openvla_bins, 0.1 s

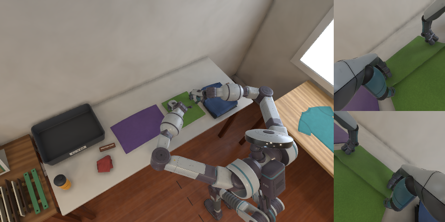R 244 -97 1894, -9 53 85, -66 -67 34, 35, tips 21 30 153, 30 85 155, 6 86 154. L 50 1 1808, -9 53 84, 43 78 -45, 34, tips 21 -31 153, 30 -85 155, 6 -85 154. Base. Camera 1546, 8 -54 -84

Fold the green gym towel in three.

130 128 124 129 128 128 74 128 128 128 128 128 128 128 128 128 130 128 124 129 128 128 73 128 128 128 128 128 128 128 128 128 128 128 128
